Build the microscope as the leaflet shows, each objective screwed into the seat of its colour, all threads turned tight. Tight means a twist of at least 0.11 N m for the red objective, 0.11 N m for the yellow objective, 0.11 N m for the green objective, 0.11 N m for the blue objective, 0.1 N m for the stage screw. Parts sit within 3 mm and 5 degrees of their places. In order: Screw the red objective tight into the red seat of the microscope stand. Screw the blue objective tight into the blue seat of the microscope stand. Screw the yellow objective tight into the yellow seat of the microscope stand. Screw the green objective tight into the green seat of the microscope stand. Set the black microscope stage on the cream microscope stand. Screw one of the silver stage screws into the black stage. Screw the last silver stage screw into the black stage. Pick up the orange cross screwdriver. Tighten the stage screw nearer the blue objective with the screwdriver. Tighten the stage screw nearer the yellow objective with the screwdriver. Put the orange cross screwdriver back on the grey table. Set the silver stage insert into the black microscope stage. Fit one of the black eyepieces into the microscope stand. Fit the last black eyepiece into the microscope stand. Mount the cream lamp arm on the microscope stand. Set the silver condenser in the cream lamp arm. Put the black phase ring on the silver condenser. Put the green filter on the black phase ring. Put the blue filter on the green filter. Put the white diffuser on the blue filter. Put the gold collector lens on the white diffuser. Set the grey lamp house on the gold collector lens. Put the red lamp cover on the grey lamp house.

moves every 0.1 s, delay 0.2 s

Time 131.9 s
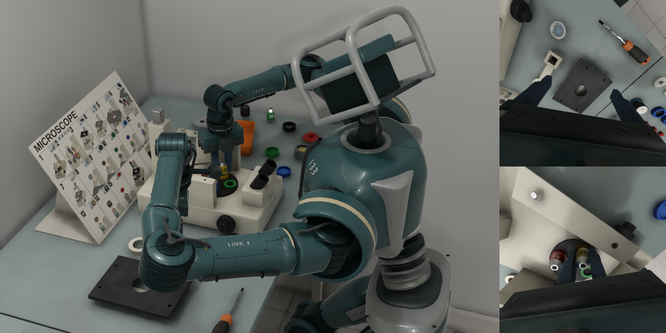C534 R481771632500600501593500536023e539721678 L460752547499600499506499400110e464706472

R498500497500556500500
R498500497500556499500
R497500498500555500500e498499499
R497500498500556500500
R496500498500557500500
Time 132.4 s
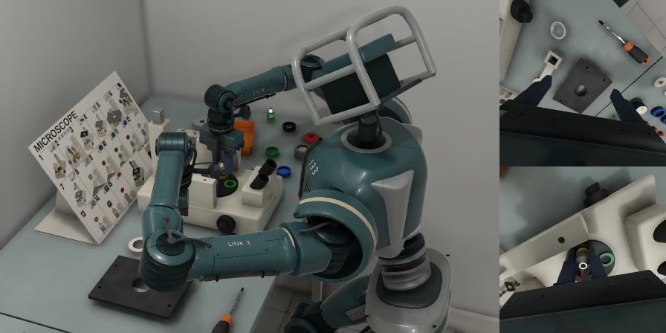C534 R481771632500600501579500439023e539722678 L461752547499600499506499400110e464706472

R496500498500557500500
R496500499500556500500e499498500
R496500499500556500500e498497499
R496500500500556500500e498498499
R496500500501556500500
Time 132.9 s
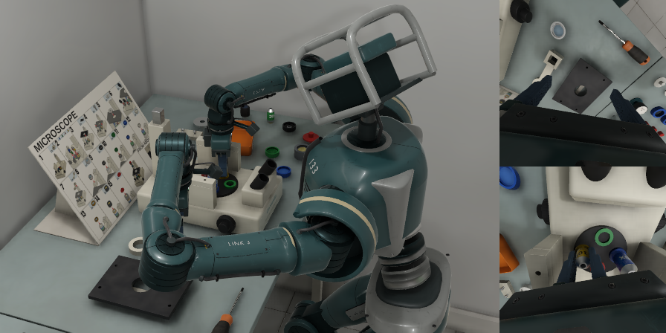C534 R481771631501600501489501401023e539722678 L461752547499600499506499400110e464705472

R496500501501557500500
R496500501501557501500
R496500501501557500500
R497500502501555500500
R497500502501556500500
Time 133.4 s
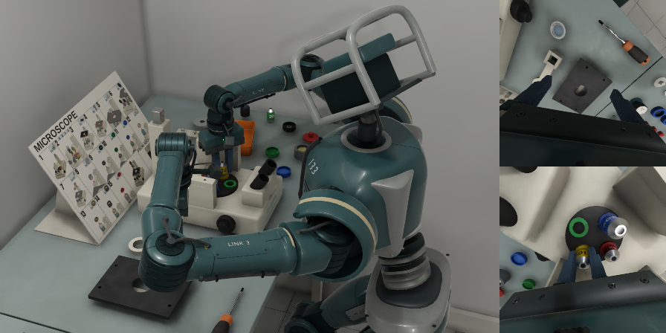C534 R481771631501600500409501458023e539722678 L460752547499600499506499400110e464705472

R498500502501557500500
R498500502501553500500e498496499
R498500502501533499500
R499500502501513499500
hold
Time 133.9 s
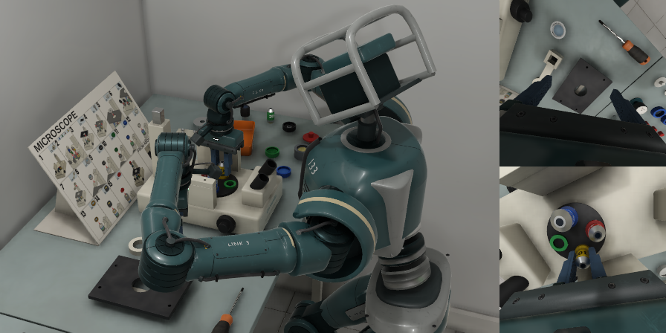C534 R481771631500600500414500551023e539722678 L460752547499600499506499400110e464705472

hold
R500500500500500500500
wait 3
R499500501500498500510
R499500501500494500509
R500500501500475500500
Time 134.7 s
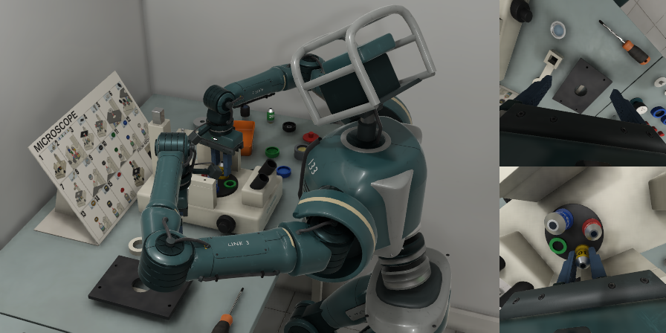C534 R481771631500600500417500555023e539721678 L460752547499600499506499400110e464705472

R500500500500456500500
R500500500500446500500
R500500500500444500500
R500500500500444500500
R500500500500444500500e501497501
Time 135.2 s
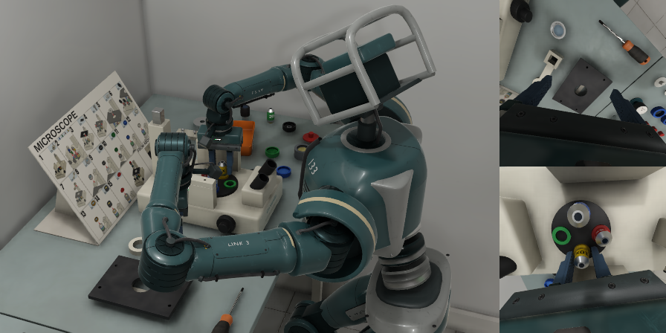C534 R480771631500600500400500504032e538722678 L460752547499600499506499400110e464705472

R500500500500444500500
R500500500500444501500
R500500500499444500500
R500500500499444500500
R500500500500444500500
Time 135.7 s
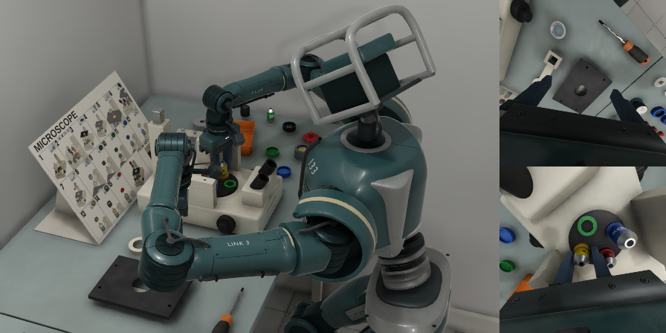C534 R480771631500600501444501417032e538722678 L460752547499600499506499400110e464705472

R500500500500444501500
R500500500500444500500e501497501
R500500500500443500500
R500500500500444500500
R500500500499444500500
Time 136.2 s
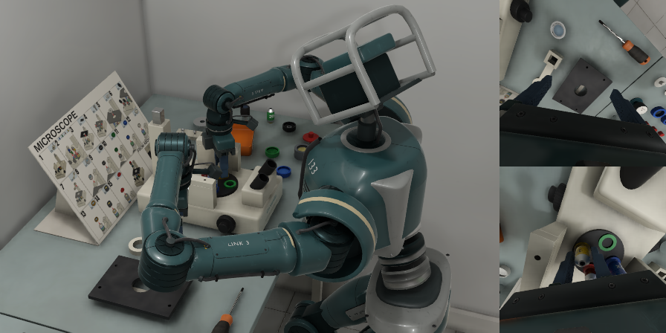C534 R480772631500600501542501409032e539722678 L460752547499600499506499400110e464705472

R500500500499444500500
R500500500500444500500
R500500500500444500500e501497501
R500500500500444500500
R500500500500444500500
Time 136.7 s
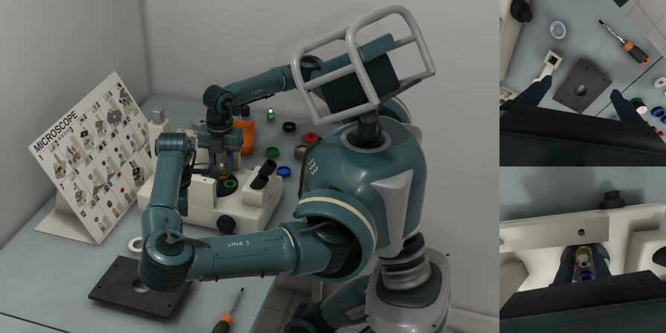C534 R480771631500600501599500489032e538722678 L460752547499600499506499400110e464705472

R500500500500444500500
R500500500499444500500
R500500500499444500500
R500500500500444500500
R500500500500444500500e501497501
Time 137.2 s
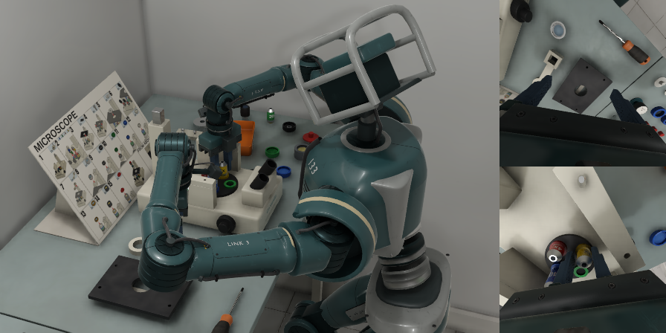C534 R480771631500600501562499579032e538722678 L460752547499600499506499400110e464705472

R500500500500444500500
R500500501500448500500
R500500500500466500500
hold
R500500500500498500500
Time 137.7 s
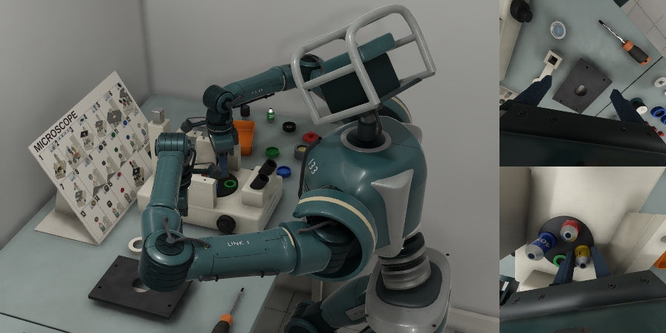C534 R480771631500600501467499594032e538722678 L460752547499600499506499400110e464705472

R500500500
R500500500500500500468
R500500500500501500500
R500500500500506500500
R499500500500525500500
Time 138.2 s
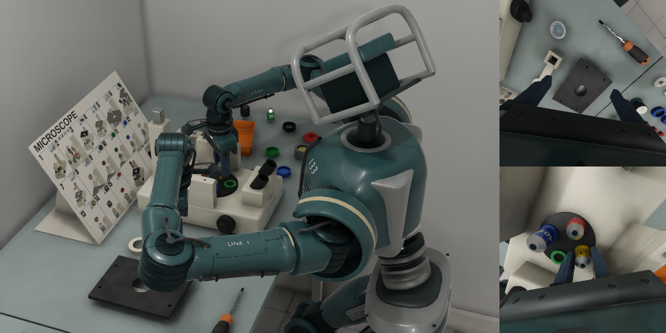C534 R480771631501600501456499590026e538722678 L460752547499600499506499400110e464705472

R499500500500545500500
R499500500500555500500
R500500500500556500500e500497500
R500500500501557500500
R500500499501557500500
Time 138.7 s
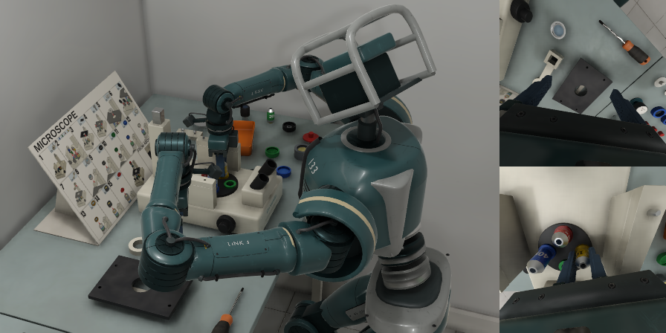C534 R480771631500600501519499598023e538722678 L460752547499600499506499400110e464705472

R499500499500556500500
R499500499500556500500
R499500498500557500500
R499500498500557500500
R498500498500557500500e498498499
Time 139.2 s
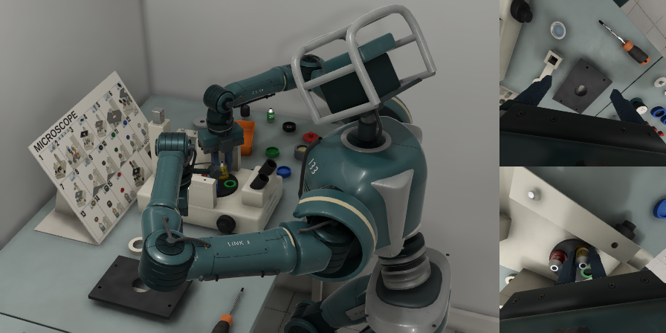C534 R481772632500600501594500534023e539722678 L460752547499600499506499400110e464705472

R498500498500556500500
R498500498500557500500
R497500498500557499500
R497500498500557499500
R497500498500556500500e497497499
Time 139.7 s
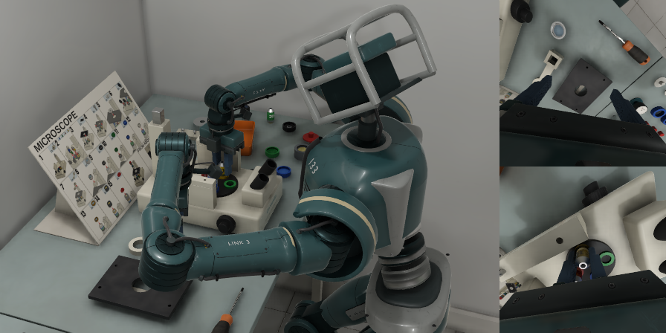C534 R481772632500600501576500435023e539722678 L460752547499600499506499400110e464705472

R496500499500557500500
R496500499500557500500
R496500499501558501500
R496500500501557501500
R496500500501557501500
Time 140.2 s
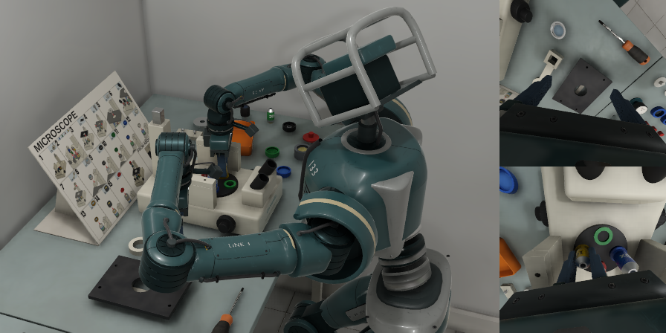C534 R481772631501600500484501401023e539722678 L460752547499600499506499400110e465706472

R496500500501556500500
R496500501501557500500
R497500501501555500500e498496499
R497500501501548500500
R497500501501538500500
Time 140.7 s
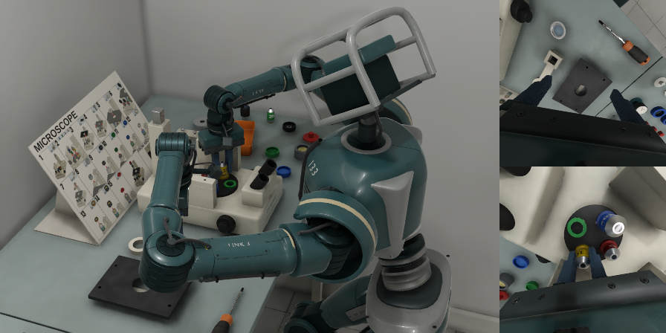C534 R481772631501600500407501464023e539722678 L460752547499600499506499400110e464706472

R498500501501528500500
R498500501501520500500
R498500501501511500500
hold
hold
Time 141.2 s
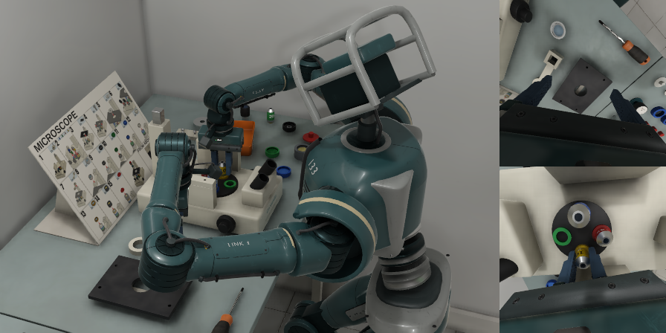C534 R481772631500600500402500519023e539722678 L460752547499600499506499400110e464706472

R498500501501503500500
R498500501501508500500
R498500501500510500500
R498500501500509500500
R498500501501506500500
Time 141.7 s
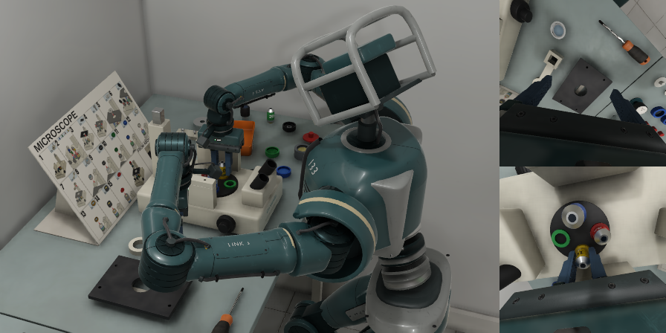C534 R481772631500600500404500528023e539722678 L460752547499600499506499400110e464706472

hold
hold
R498500501500503500500
R498500501500508500500
R498500501500510500500
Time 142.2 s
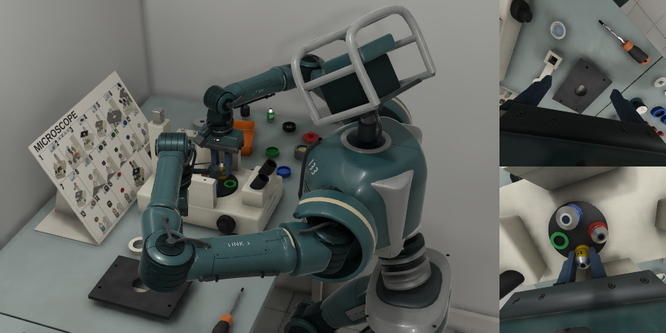C534 R481772631500600501406500535023e539722678 L460752547499600499506499400110e464706472

R499500501500509500500
R499500501500506500500
hold
hold
R499500501500499500510
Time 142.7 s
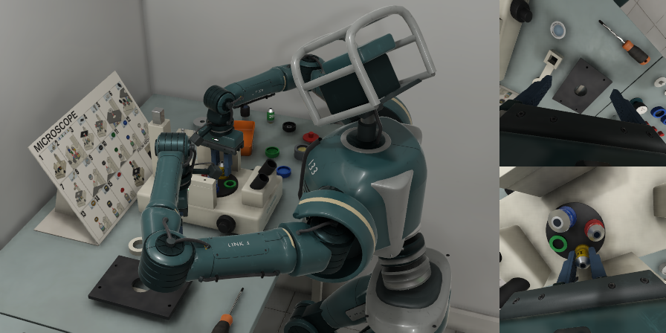C534 R481772631500600500412500548023e539722678 L460752547499600499506499400110e464706472

R499500501500495500509
R499500501500481500500
R500500500500466500500
R500500500500459500500
R500500500500457500500
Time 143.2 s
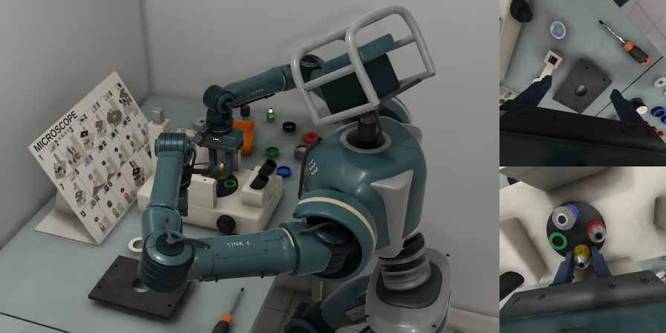C534 R480772631500600501405500531032e539722678 L460752547499600499506499400110e464706472

R500500500500457500500
R500500500500461500500e501497501
R500500500500475500500
hold
hold
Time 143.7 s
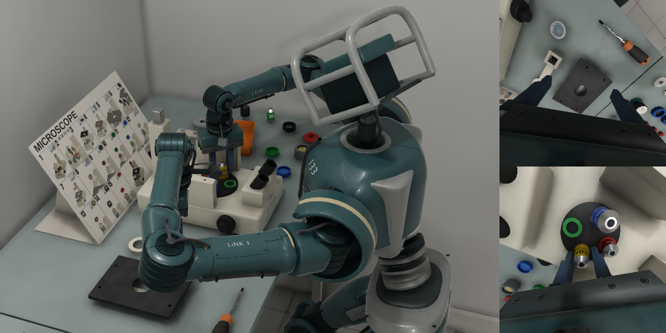C534 R480772631500600501408501460032e539722678 L460752547499600499506499400110e464706472

hold
R500500500500501500468
R500500500500503500500
R500500500500508500500
R498500499500514501500
R498500499500523500500
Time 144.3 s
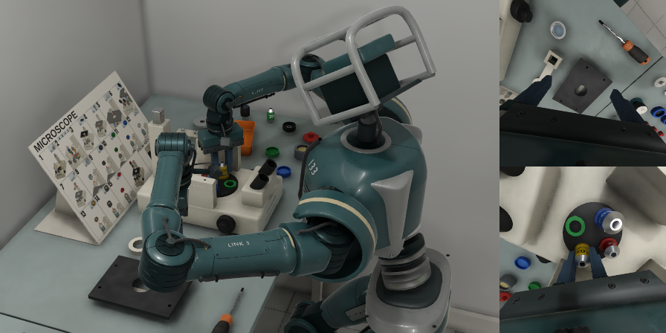C534 R481772632501600501409501459024e539721678 L460752547499600499506499400110e464706472

R498500499500529500500
R498500499500527500500
R498500499500520500500
R498500499500512500500
hold
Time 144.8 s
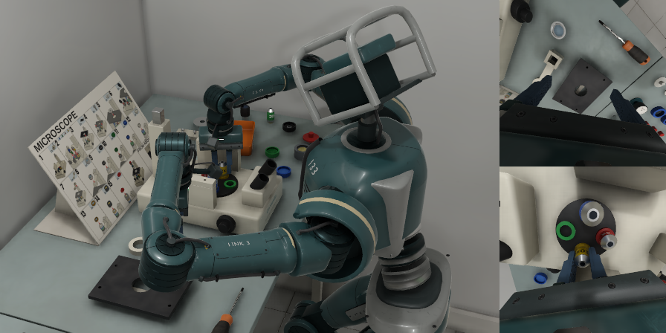C534 R481772632500600501400500498024e539722678 L460752547499600499506499400110e464706472

hold
R500500500500500500500
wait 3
R499500500500500500510
hold
hold
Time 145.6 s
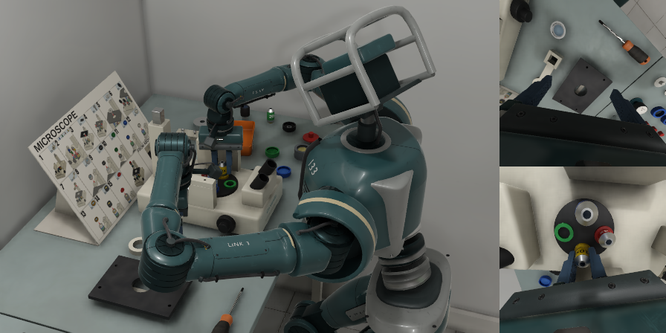C534 R481772632500600500400500504023e539722678 L460752547499600499506499400110e464706472

hold
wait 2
R500488499500501500500
R499475499
R499465500500498500500
R501462504500494500500
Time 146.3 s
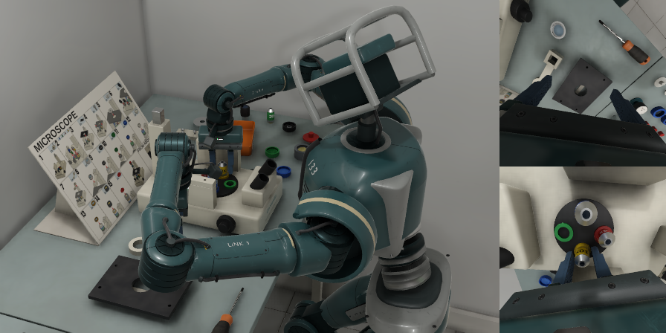C534 R481770631500600500400500504033e539721678 L460752547499600499506499400110e464706472

R505464513500489500500
R509468524500485500500
R513476536500481500500
R515484545500477500500
R517493550500473500500
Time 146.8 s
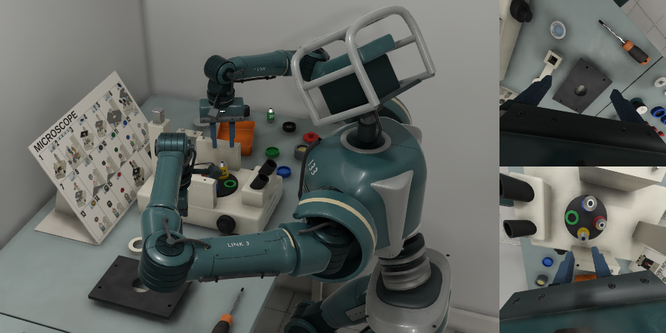C534 R482752637500600501400500490033e541715679 L460752547499600499506499400110e464706472

R518499551500470500500
R519505551501468500500
R518508551501467500500
R517510551500466500500
R517512550500466500500
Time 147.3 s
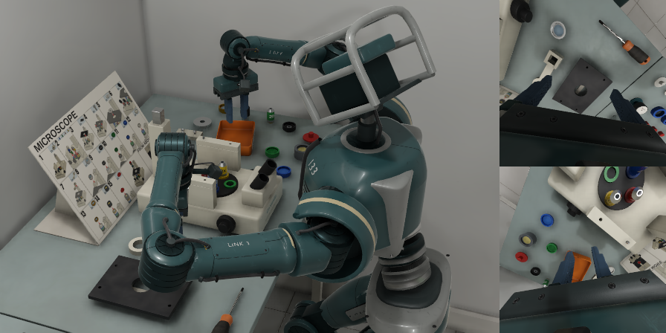C534 R491748662500600501417501444033e559716684 L460752547499600499506499400110e464706472

R518514549501465500500e526501501
R517515549501465501500
R517516550500465501500
R517517548500467500500
R517518548501468500500
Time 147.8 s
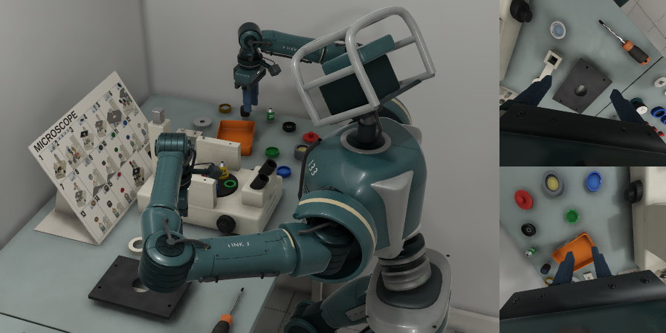C534 R500755689500600501466501406033e573718686 L460752547499600499506499400110e464706472

R516520548501469500500
R516521547501471500500
R516523546501473500500
R515524544500476501500
R514524540500480501500
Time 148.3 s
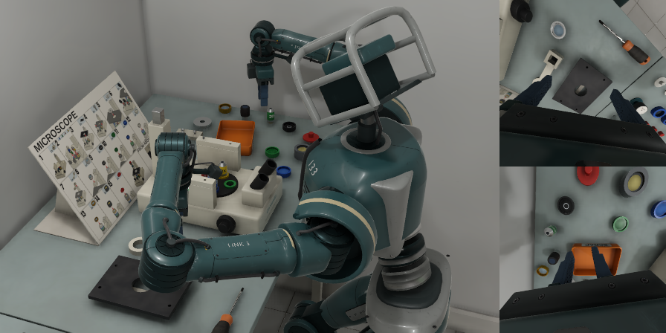C534 R509765714501600501521501402033e577721686 L460752547499600499506499400110e464706472

R510521529501486500500
R506516518501491500500
R502509508
hold
hold
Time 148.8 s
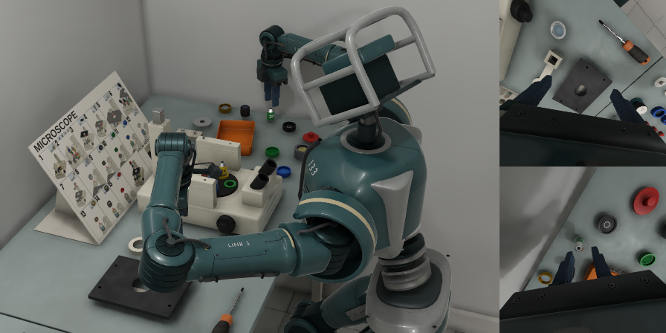C534 R515776732500600501551500414033e575723686 L460752547499600499506499400110e464706472

hold
hold
R497511501500499500513
R496522502
R497529501500499499500
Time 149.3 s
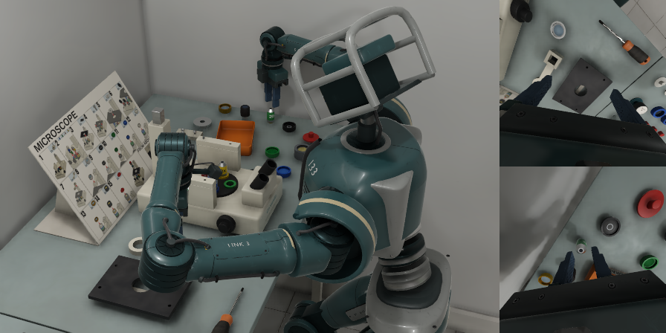C534 R515777733500600501551501414033e574723686 L460752547499600499506499400110e464706472

R499529501
R499522500
R500514500
R500507500
hold
